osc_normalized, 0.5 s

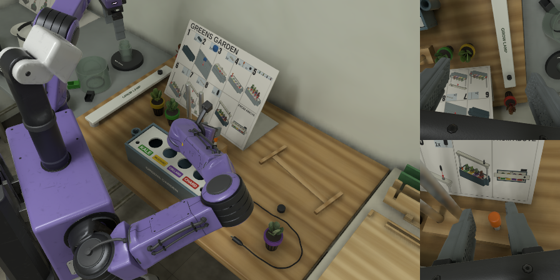R 515 121 137, 65 46 -60, 58 -81 1, 38. L 352 470 359, 0 0 -100, 0 100 0, 94. Base. Camera 67 -749 1133, 31 61 -73, 89 -46 0

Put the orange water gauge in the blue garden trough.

[0.022, 0.016, -0.063, 0.001, 0.001, 0.005, 0.18, 0.000, 0.000, 0.000, 0.000, 0.000, 0.000, -1.00, 0.000, 0.000, 0.000]
